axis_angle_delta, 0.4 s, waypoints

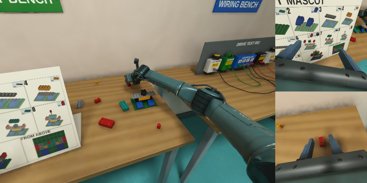R 762 -178 52, 80 13 -59, 16 -99 0, 42. L 372 355 209, 74 -34 -57, -42 -91 -1, 110. Base. Camera 113 -27 415, 79 -25 -57, -30 -95 0

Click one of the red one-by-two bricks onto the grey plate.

right position: 1.4 0.6 -2.7; rotation: 0.01 -0.05 1.00 1.1
left position: 0.0 0.0 0.0
base: 0.0 0.0 0.0
